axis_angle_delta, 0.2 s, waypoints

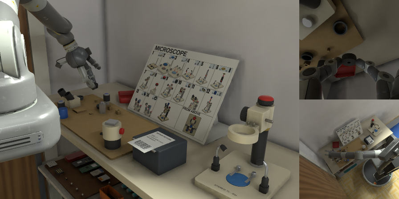R 493 604 84, 43 -9 -90, 45 89 13, 33, tips 0 -29 176, 30 126 156, 0 27 178, -30 125 156. Base. Camera 15 -653 473, 50 80 -34, 85 -53 1

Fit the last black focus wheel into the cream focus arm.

position: 0.7 -3.8 2.2; rotation: 0.98 0.16 -0.10 5.6; gripper: 1.8; thumb: 0.0 0.6 -0.2; index: 0.0 0.0 0.0; middle: 0.0 -0.9 -0.2; ring: 0.0 0.0 0.0
base: 0.0 0.0 0.0
